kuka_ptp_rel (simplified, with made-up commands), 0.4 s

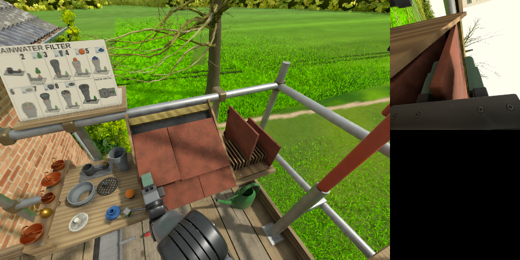R joints -96 59 97 19 -85 -100, 53 628 159, 23 92 31, -11 -29 95, 31. Torso joints 493. Base. Head 52 42. Camera -8 233 736, 46 58 -67, 78 -62 0

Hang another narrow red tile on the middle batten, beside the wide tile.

PTP_REL {A1 -1.64, A2 -2.97, A3 6.24, A4 3.17, A5 5.82, A6 0.92}
GRIP(30.0)
